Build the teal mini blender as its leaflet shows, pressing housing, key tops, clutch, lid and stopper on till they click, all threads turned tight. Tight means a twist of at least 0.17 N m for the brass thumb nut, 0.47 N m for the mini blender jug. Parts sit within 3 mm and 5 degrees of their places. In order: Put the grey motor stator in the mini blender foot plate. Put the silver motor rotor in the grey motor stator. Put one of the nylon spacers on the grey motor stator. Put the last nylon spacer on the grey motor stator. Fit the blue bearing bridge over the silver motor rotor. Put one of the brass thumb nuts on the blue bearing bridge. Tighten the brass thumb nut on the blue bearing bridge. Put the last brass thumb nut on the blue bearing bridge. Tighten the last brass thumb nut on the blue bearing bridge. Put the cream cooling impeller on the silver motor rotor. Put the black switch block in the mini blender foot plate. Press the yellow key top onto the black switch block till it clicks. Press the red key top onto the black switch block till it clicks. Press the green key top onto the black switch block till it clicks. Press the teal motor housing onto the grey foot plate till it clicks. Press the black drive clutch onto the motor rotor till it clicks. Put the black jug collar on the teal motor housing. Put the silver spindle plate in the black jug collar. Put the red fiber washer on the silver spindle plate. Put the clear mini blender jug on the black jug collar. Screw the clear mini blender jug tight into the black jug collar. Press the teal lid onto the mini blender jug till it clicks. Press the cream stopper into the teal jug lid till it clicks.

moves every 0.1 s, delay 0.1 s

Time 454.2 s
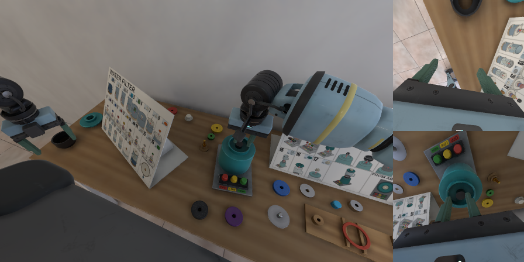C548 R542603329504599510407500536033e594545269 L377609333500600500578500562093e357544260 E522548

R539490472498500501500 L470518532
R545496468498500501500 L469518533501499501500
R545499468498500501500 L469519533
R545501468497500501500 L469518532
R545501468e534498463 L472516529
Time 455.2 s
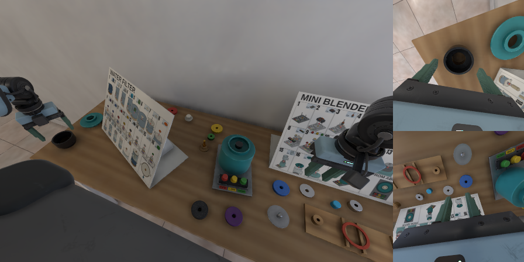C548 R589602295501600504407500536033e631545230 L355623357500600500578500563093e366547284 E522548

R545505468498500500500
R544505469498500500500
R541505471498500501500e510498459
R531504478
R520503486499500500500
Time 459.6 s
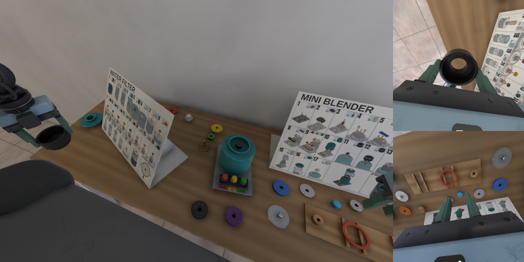C548 R613605278500600500406500535033e638545206 L392594326499600501578500563078e356545259 E522548

L550483481
L551484482
L552484484
L553485486
L553485487
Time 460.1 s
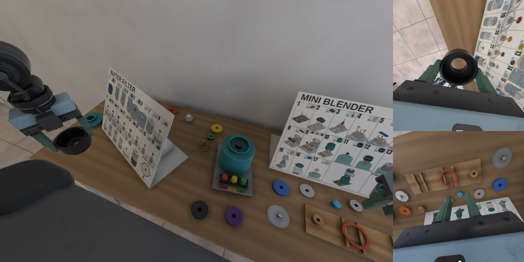C548 R613605278500600500406500535033e638545206 L417585318499600501578500563078e359543268 E522548

L552486488499500500500
L553486491
Re500501500 L553487493e534486549
L553487494e539483546
L554487495e544483544
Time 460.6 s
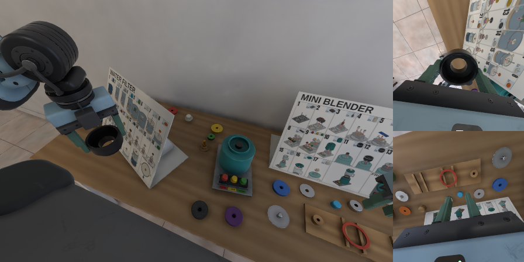C548 R613605278500600500406500535033e638545206 L445578312499600501578500563078e373539293 E522548

L555489497e548484541
L554489499
L554490500
L554491501500500500500
L555491504
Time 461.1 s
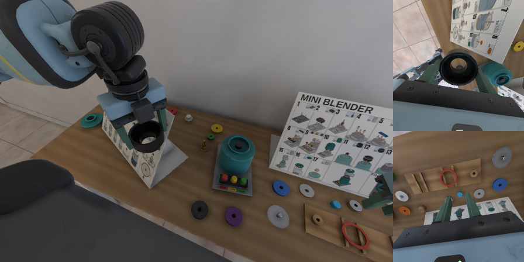C548 R613605278500600500406500535033e638545206 L477571311500600500578500563078e405529317 E522548

L554492506e554489516
L554493508e553489511
L554494510e552490507
L554496513
L553496516
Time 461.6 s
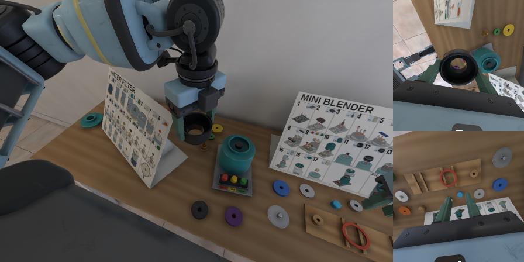C548 R613605278500600500406500535033e638545206 L506567315499600500578501563078e434524323 E522548

L552500519
L550503523
L546508526
L540513529
L528523525
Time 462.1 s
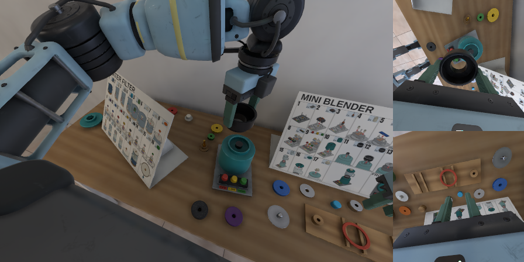C548 R613605278500600500406500535033e638545206 L533569326499600499578501563078e460526321 E522548

L514535516
L504545509
L500550503
L499545501
L499532500
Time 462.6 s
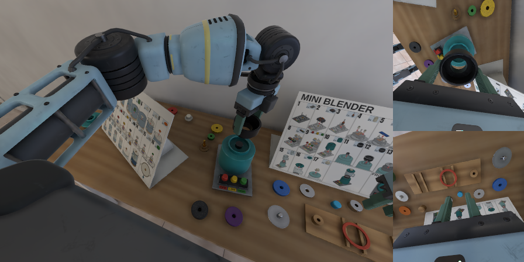C548 R613605278500600500406500535033e638545205 L539590332499600500578501563078e463538321 E522548

L499518500
hold
L500501500
hold
hold
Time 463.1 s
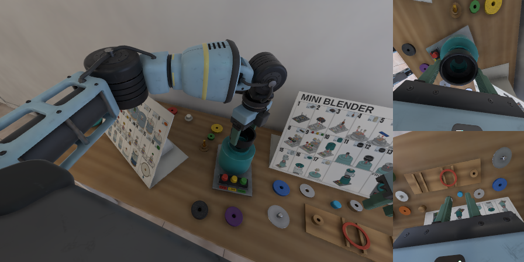C548 R613605278500600500406500535033e638545205 L539597333500600500578500563078e463540322 E522548

L500503501501500500500
L500507501
L500510501
L500510500
L500511500e500502500
L500511500
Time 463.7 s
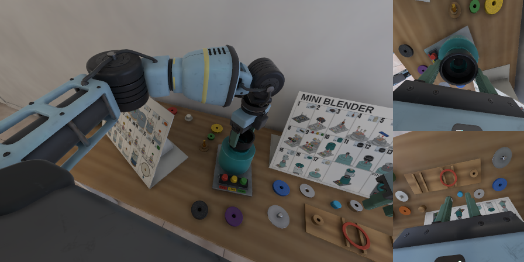C548 R613605278500600500406500535033e638545205 L539601333500600501578500563078e463542322 E522548

L500510500
L500510500
L500506500
hold
hold
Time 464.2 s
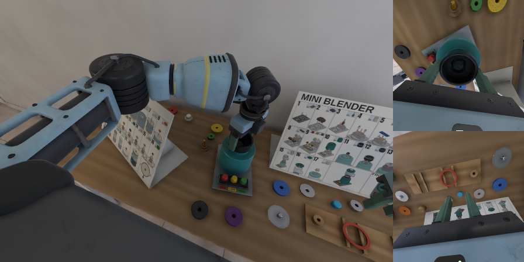C548 R613604278500600500406500535033e638545206 L539605333500600501578500563078e463544322 E522548

L499502500500500500511
hold
L500500500
hold
R497502500500500500497 L500495500
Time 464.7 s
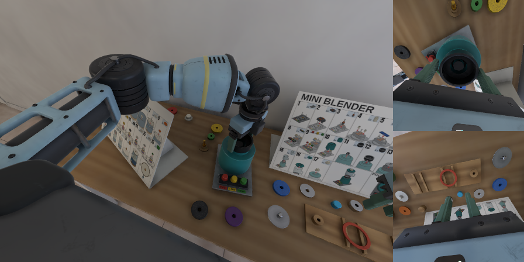C548 R613604278500600500406500535033e638545205 L539605333500600501578500563089e463544322 E522548

R490505501 L500489500
R479510502 L499477500
R467516503e497503517 L496465501500499500500
R459520503 L487458502500498500500
R455522503 L476458503500496500500
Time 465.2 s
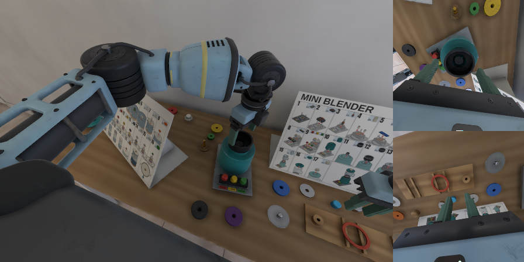C548 R600611279500600500406500535030e637547213 L536591333500600501577499564089e460537322 E522548

R453523503 L466462503500496500500
R453522504500500499500 L460466504499496500500
R454522504 L456470505499496500500
R456522504 L455473505499496501500
R463518503e485511528 L454475505500496501500
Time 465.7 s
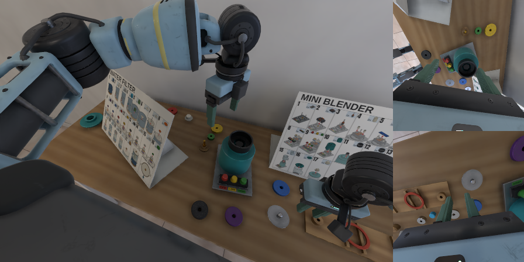C548 R575623281501600500406501535030e630555230 L515573335500600501571500570089e440528324 E522548

R474512502 L453478505500496500500
R485507501 L451480506500496500500
L450482506499496501500
L451482505499496501500e457495489
L450484505499496500500e458496487
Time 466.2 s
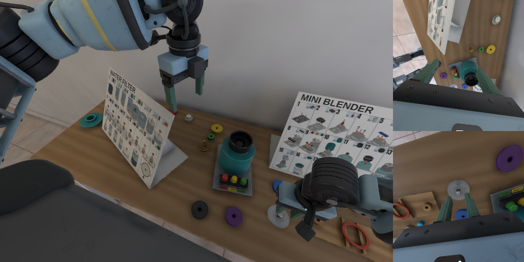C548 R568627281501600500406500535030e627558235 L489563338500600500566500575089e416525320 E522548

L449486506500496500500e459498485
L449488506500496500500
L450492506500496501500
L453496505500497501500
L462502504500498500500
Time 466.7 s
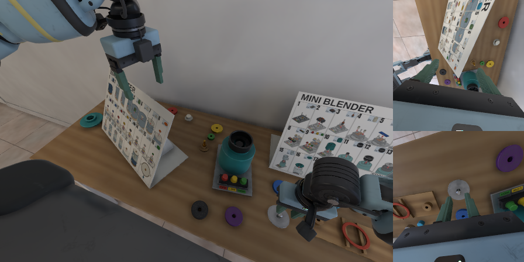C548 R568627281501600500406500535030e627558235 L464558340500600500561500579089e399526313 E522548

L476507503499498500500
L489508502
hold
L500501500
hold
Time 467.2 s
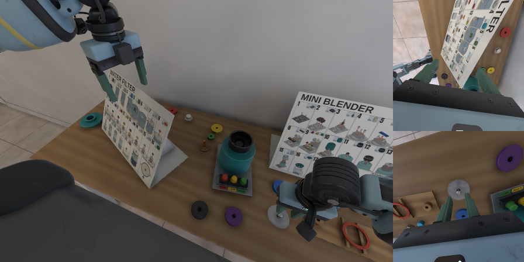C548 R568627281501600500406500535030e627558235 L455560341500600500559500580089e390529309 E522548

hold
R500511501
R500523502
R500528501499500500500
R500526500
R501516500
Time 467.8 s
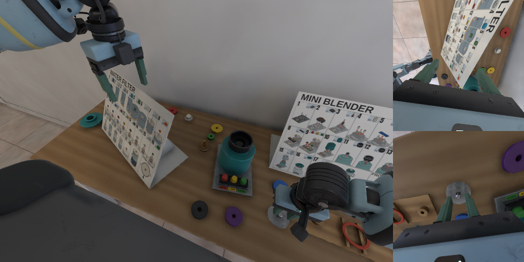C548 R568636282500600499406501535030e625563236 L455560341500600500559500580089e390529309 E522548

hold
hold
R500500500
R500500500500501500496
hold
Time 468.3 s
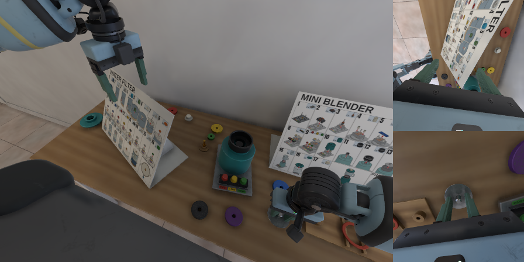C548 R568639282501600499407501536026e625564236 L455560341500600500559500580089e390529309 E522548

R500500500500500500496
hold
R500500500500500500496
hold
R500500500500500500496
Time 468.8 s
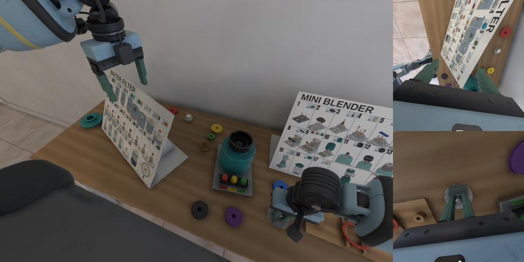C548 R568639282501600499407501536018e625564236 L455560341500600500559500580089e390529309 E522548

hold
R500500500500500500496
hold
R500499500
R500492500
R500482500500500500497
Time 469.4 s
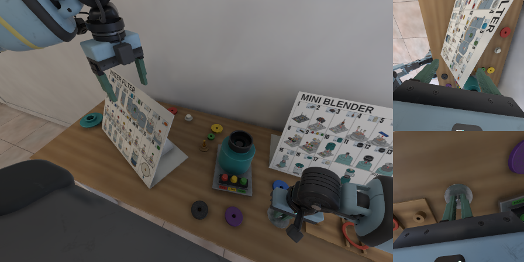C548 R568638282501600499407501536012e625563236 L455560341500600500559500580089e390529309 E522548

R499469500
R499458501e505476501
R496452507
R491451514
R485454523
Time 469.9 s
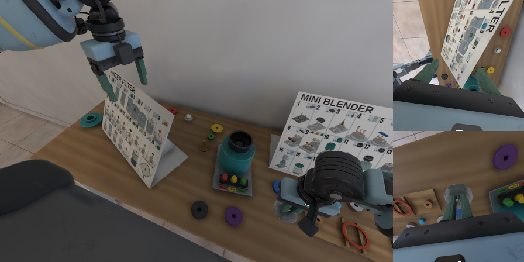C548 R567619284500600500407501536012e626552239 L455560341500600500559500580089e390529309 E522548

R482459532
R478465538
R476469541
R475474542
R474478544
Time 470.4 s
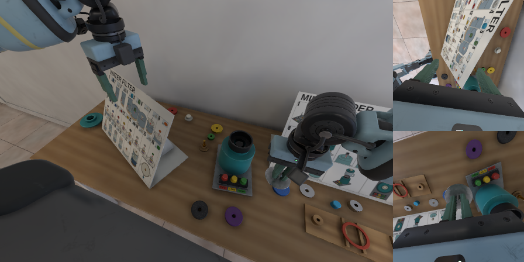C548 R556599303501600499407501536012e613544256 L455560341500600500559500580089e390529309 E522548

R474482545
R474486546
R475493544
R478501539
R486509526
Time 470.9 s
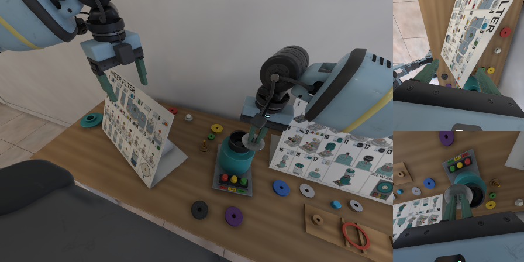C548 R542592326501600499407501536012e591541271 L455560341500600500559500580089e390529309 E522548

R494514513
R499510504
hold
R500500500
hold
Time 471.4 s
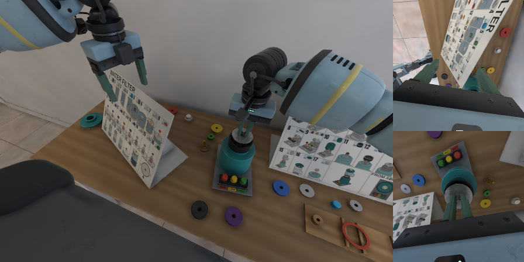C548 R539596332501600499407501536012e587543272 L455560341500600500559500580089e390529309 E522548

R500501500
R501505501
R501509502500500501500
R500510501
R500510500
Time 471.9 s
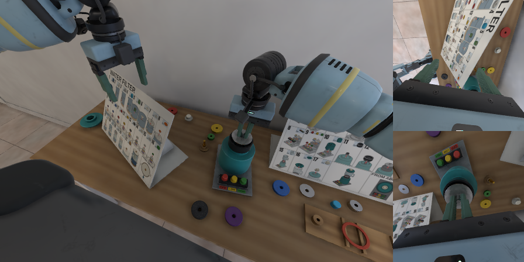C548 R540599332500600499407500536012e587544272 L455560341500600500559500580089e390529309 E522548

R500514500
R500518500
R500516500
R500511500
hold
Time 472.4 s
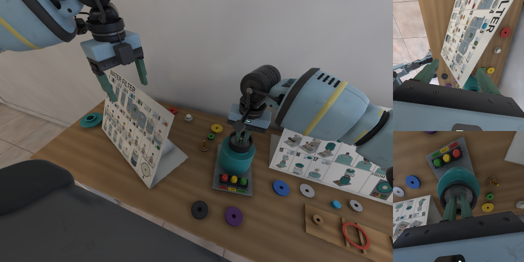C548 R540606332500600499407500536012e587548272 L455560341500600500559500580089e390529309 E522548

R500502500
L500500500
hold
R500502500500500500510
hold
hold
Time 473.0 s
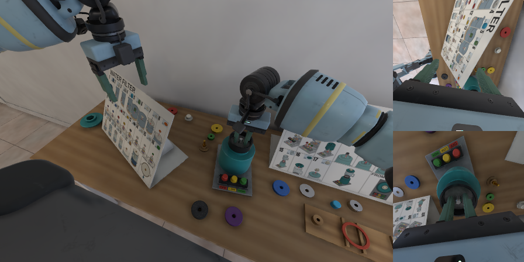C548 R540607332500600499407500536022e587549272 L455560341500600500559500580089e390529309 E522548

hold
R500499500
R500492500
R501484500500500500496
R503474498e505482498
R508470493
